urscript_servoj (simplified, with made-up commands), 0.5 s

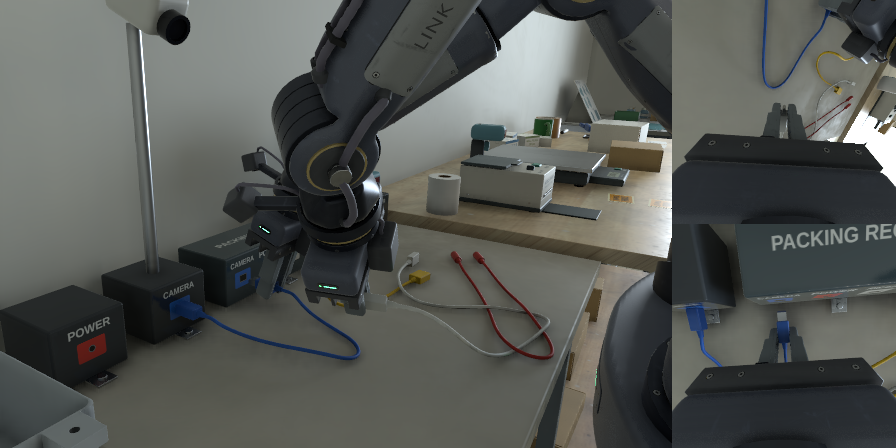R joints -48 69 -29 72 -2 38 36, 580 85 34, 34 -1 -94, -1 -100 1, 15. L joints -4 21 -19 120 37 39 -29, 405 165 92, 16 -55 -82, 21 -79 57, 10. Torso joints 537. Base. Camera 163 616 322, 49 -82 -29, -85 -52 2
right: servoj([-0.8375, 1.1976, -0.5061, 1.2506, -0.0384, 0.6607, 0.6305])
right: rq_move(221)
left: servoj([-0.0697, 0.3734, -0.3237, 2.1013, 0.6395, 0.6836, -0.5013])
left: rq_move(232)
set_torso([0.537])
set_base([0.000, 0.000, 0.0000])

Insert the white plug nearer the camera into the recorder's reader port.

right: servoj([-0.7926, 1.2263, -0.4944, 1.1587, -0.0366, 0.7016, 0.6068])
right: rq_move(255)
left: servoj([-0.0716, 0.3731, -0.3230, 2.1019, 0.6395, 0.6824, -0.4990])
left: rq_move(255)
set_base([0.000, 0.000, 0.0002])
